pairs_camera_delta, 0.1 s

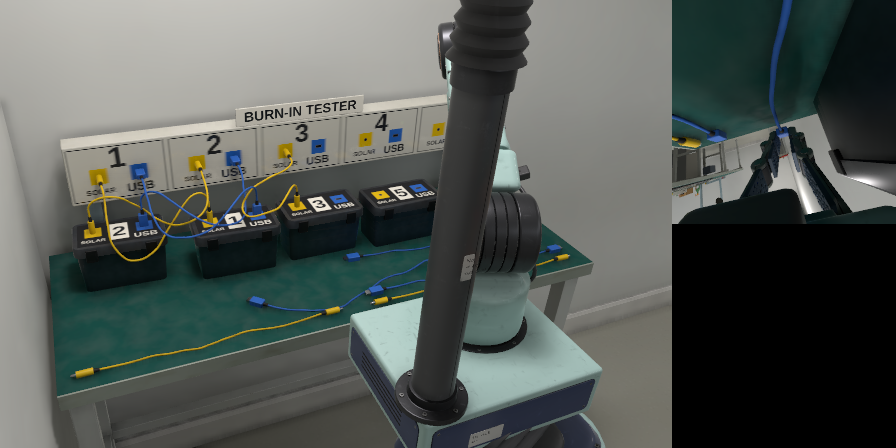R 463 -21 1510, 65 22 73, -55 -52 65, 17. Camera 795, 4 -85 -52

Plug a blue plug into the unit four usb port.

position x=+5 y=-42 z=-36 rotation rx=+1.0 ry=+0.8 rz=+2.6 grip=-17
